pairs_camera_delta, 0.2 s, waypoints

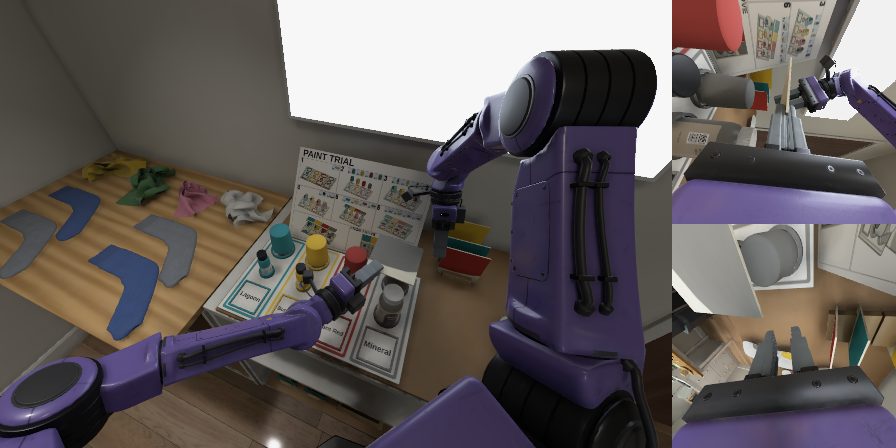R 260 64 659, 4 94 35, 33 -34 88, 22. L 92 102 609, 76 -44 48, 6 -68 -73, 2. Base. Camera 685, 0 -71 -70

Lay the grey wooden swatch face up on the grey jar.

R: position x=+39 y=-7 z=+16 rotation rx=+7.0 ry=+6.3 rz=-7.8 | L: position x=+26 y=+12 z=+35 rotation rx=-1.9 ry=+0.8 rz=-4.2 grip=-2 | base forward=+0 left=+0 turn_left=+0.0
